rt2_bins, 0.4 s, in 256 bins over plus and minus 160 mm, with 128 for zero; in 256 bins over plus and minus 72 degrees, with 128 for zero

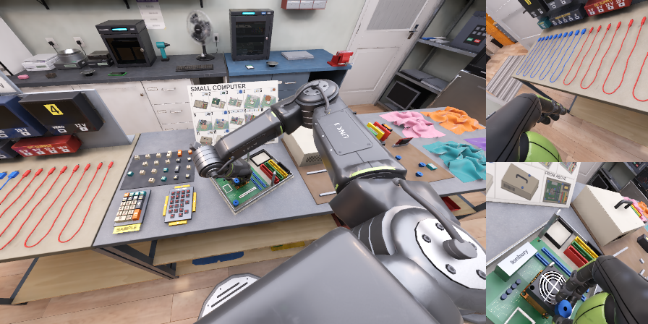R 416 -183 81, 0 0 -100, 27 -96 0, 13, tips 16 30 124, 24 58 125, 6 59 126, -10 41 58, -22 40 53. L 350 470 219, 0 0 -100, -82 -57 1, 96, tips 15 12 123, 21 -106 124, 4 -106 125, -13 -107 122, -28 -104 102. Base. Head -28 48. Camera 93 -36 576, 59 -32 -74, -47 -88 0

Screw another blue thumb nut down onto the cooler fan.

0 127 128 128 127 127 46 255 128 128 128 128 128 128 128 128 128 128 129 127 128 128 127 128 128 128 128 128 128 0 128 128 128 128 128 128 128 128 128 128 128 128 128 128 128 128 128 128 128 128
